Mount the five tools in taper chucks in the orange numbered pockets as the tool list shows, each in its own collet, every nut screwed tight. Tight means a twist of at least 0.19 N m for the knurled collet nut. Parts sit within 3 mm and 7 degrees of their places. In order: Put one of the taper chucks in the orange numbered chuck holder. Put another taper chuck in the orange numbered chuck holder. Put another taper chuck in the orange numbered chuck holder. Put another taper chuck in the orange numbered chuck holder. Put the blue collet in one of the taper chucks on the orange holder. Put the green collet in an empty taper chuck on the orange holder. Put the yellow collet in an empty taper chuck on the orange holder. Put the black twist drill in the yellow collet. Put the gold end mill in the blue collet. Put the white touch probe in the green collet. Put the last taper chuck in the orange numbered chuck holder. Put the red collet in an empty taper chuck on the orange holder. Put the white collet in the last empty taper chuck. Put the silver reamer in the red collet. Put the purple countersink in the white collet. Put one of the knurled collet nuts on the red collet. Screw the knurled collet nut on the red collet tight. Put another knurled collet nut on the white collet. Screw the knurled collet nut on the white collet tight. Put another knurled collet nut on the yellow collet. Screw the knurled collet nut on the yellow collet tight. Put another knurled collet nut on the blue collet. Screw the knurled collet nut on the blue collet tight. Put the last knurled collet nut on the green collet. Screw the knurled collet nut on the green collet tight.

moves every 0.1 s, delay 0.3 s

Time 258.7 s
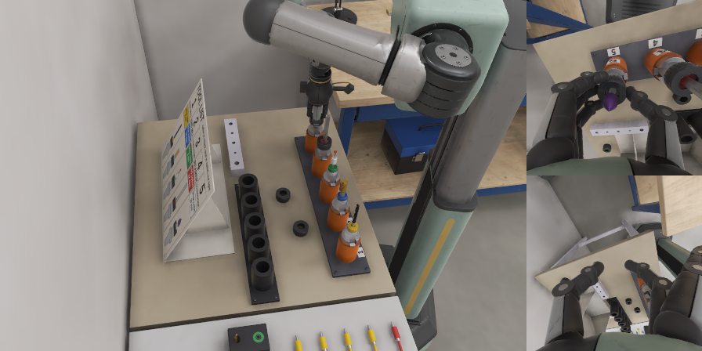C548 R519703590500600500599500484030t500476645i523603629m500523647r477599633e580614626 L542737523504600508480508402035t500524644i523483645m500471647r477484644e505625466

L500499501500556500500e501506504
L500499501500556499500e503509507
L500499501500556499500e504507509
L501499501501556500500e505505510
L502499501501556500500e506506510
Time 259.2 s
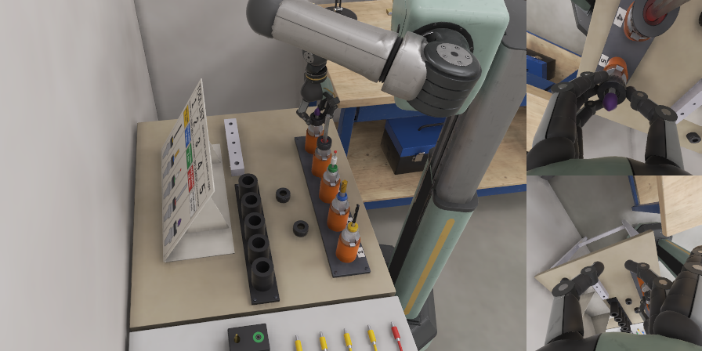C548 R520704590500600500599500484030t500476645i523603629m500523647r477599633e580614626 L542737523508600501408508463035t500524644i523483645m500471647r477484644e506623468

L502499501500556500500e504508509
L502499501500556500500e505505510
L502499500500556500500e507501511
L503499499500556500500e504501508
L503499499500555499500e504498507
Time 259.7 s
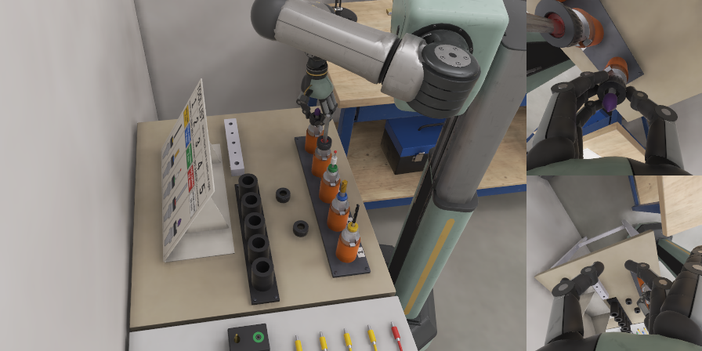C548 R519704590500600500599500484030t500476645i523603629m500523647r477599633e580615626 L542737524505600493422508563035t500524644i523483645m500471647r477484644e508627473

L503499499500556499500e503499505
L503499498501556500500e502499503
L503499498501555500500e499502499
L502499498500555500500e497504497
L502499497500555500500e497502496
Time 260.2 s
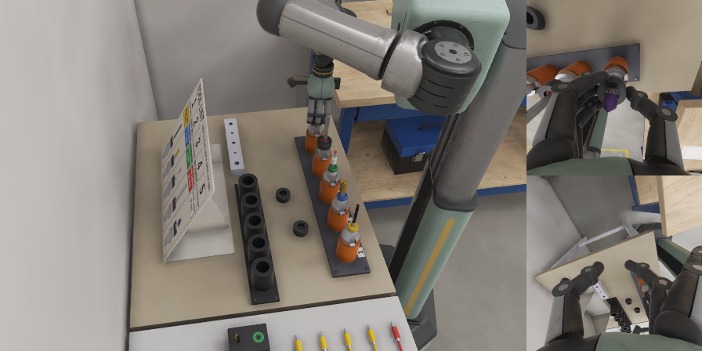C548 R519704590500600500599500484030t500476645i523603629m500523647r477599633e580614626 L543737525497600492517509598035t500524644i523483645m500471647r477484644e511627477

L502500497500556499500e495504493
L501499497500555499500e494502491
L501500497500554500500t500485495i500503499m500519494r500503499
L501499497500544500500t500494499i500501500m500507499r500501500
L501499498500531500500t500501500i500499500m500499500r500499500
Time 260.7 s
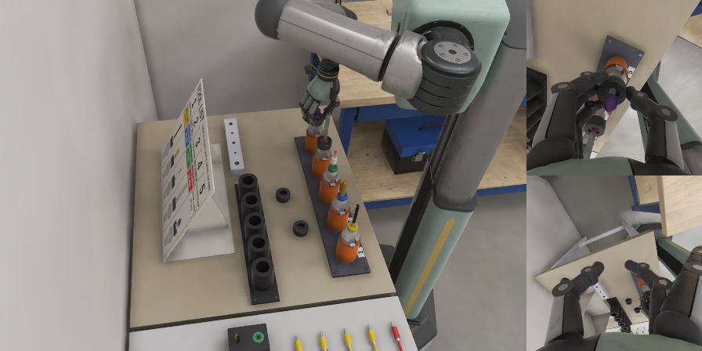C548 R519704590500600500599500484030t500476645i523603629m500523647r477599633e580614626 L543737524492600499594508533035t500524644i523483645m500471647r477484644e510628475

L501500498500517500500
Lt500501500i500499500r500499500
Li500499500m500499500r500499500
Lt500502500i500497500m500498500r500497500
Lt500507500i500490501m500494500r500490501
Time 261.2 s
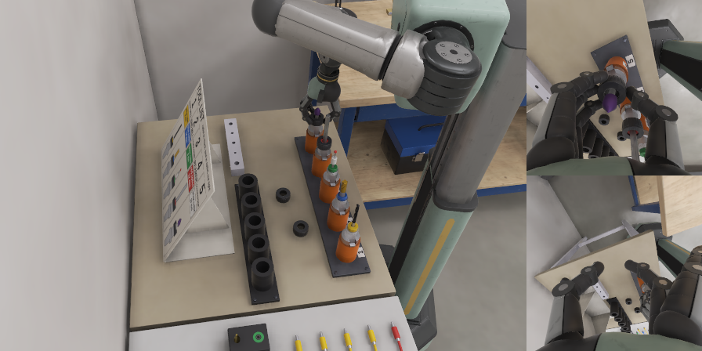C548 R519704590500600500599500484030t500476645i523603629m500523647r477599633e580614626 L543737523493600505593509464039t500526645i523482645m500469647r477483645e509624473

Lt500511500i500483501m500492500r500483502
Lt500508500i500486501m500495500r500486502
Lt500504500i500493500m500498500r500492501
L500499499500497500500m500501500r500498500
L498498500499486499500m500502500
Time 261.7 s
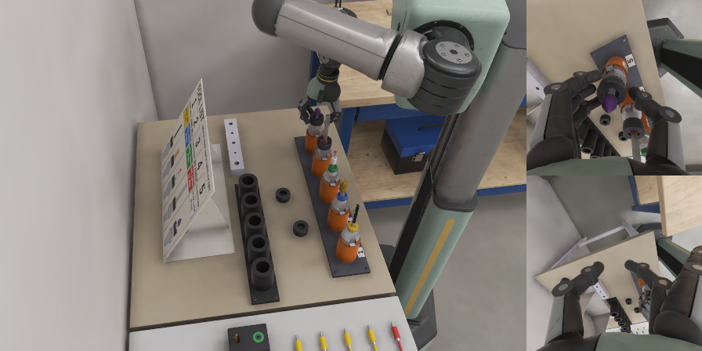C548 R519703590500600500599500484030t500476645i523603629m500523647r477599633e580614626 L543737523493600504593508464052t500533645i523470646m500464647r477471646e509624473

L497497501498472499500m500503500
L498498501499459500500m500503499
L500499500499450501500
L501499499500445500500m500502500
L501500499500444500500
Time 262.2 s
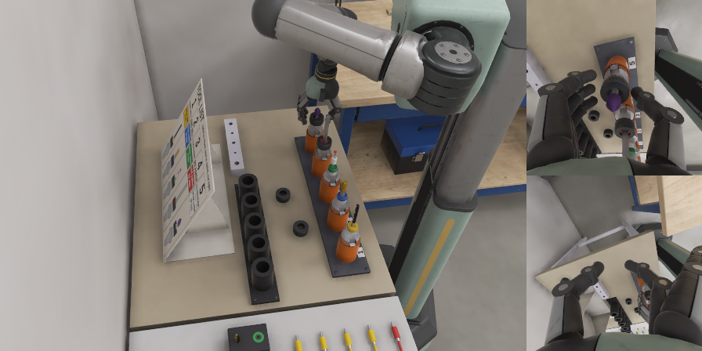C548 R519703590500600500599500484030t500476645i523603629m500523647r477599633e580614626 L542737524493600500600507503052t500535645i523467646m500465647r477467646e509627474

L501500498500445501500e500511501
L501499498500445501500e500504501
L501499499500445501500e500499501
L501499499500445500500e498501498
L501499499500445500500
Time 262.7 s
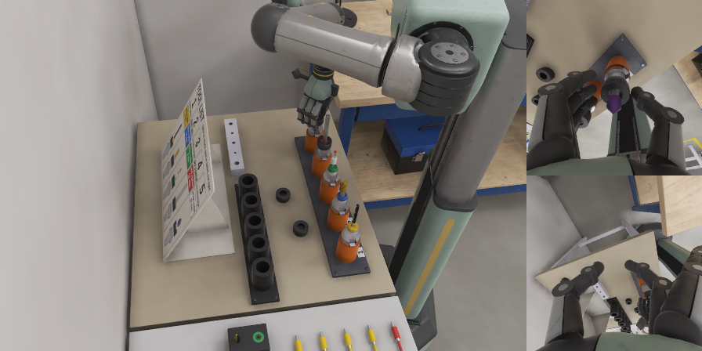C548 R519704590500600500599500485030t500476645i523603629m500523647r477599633e580614626 L542737523496600494556507582051t500535645i523467646m500467647r477467646e508634473

L501499498500444500500e496504495
L501500498500445500500
L501500499500445501500e496504492
L501500498499444501500e496503492
L501499498500445500500
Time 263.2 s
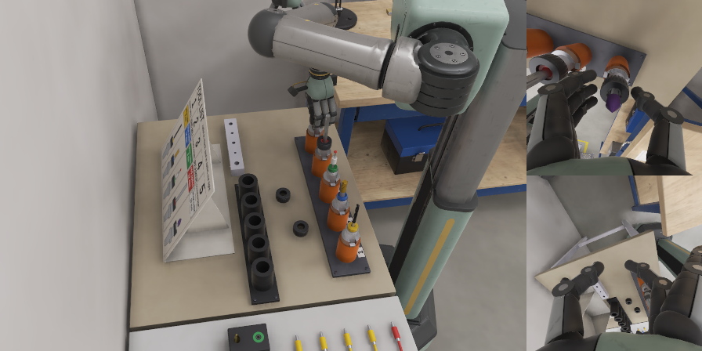C548 R519703590500600500599500484030t500476645i523603629m500523647r477599633e580614626 L542737524504600494447507585050t500535645i523467646m500467647r477467646e506636469

L501499499500444500500e495507489
L501499498500445500500e497499494
L501500499500445501500
L501500499500444500500e497504493
L502499499500445500500e498502495
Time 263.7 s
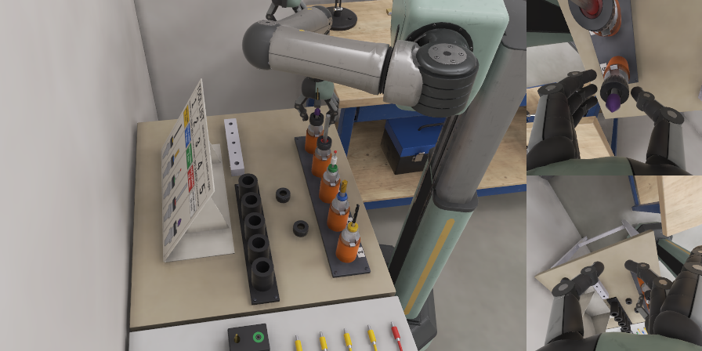C548 R519703590500600500599500484030t500476645i523603629m500523647r477599633e580614626 L542737524507600500400507505050t500535645i523467646m500467647r477467646e504639465

L501499499499445500500
L501499499500444500500e500503499
L501499498500448501500t500498500i500502500m500502500r500502500e501497503
L501499497500459501500t500495500i500505500m500506500r500505500
L501500497500472500500t500491500i500508500m500509500r500509500e501500502
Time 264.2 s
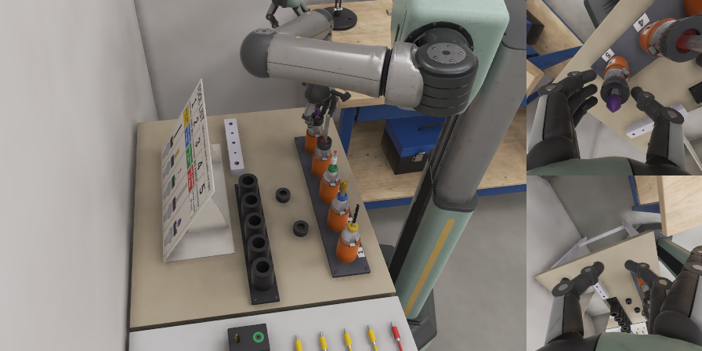C548 R519703590500600500599500484030t500476645i523603629m500523647r477599633e580614626 L543737524504600506447507416050t500535645i523467646m500467647r477467646e503641461

L501500498500486500500t500489500i500511500m500511500r500511500
Lt500488500i500511500m500508500r500512500
L501499498t500499499i500499500m500502499r500499500
Lt500491497i500500499m500506498r500501499
L501500499500503500500t500483493i500503498m500512496r500503498
